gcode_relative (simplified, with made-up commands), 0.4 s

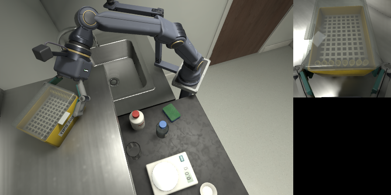R 674 -206 535, 85 7 -52, 8 -100 0, 85. Camera 731 85 910, -42 -26 -87, -46 89 -4

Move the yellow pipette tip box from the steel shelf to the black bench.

G91 G1 X-1.3 Y1.5 Z10.0 A0.0 B0.0 C0.0 S78.6
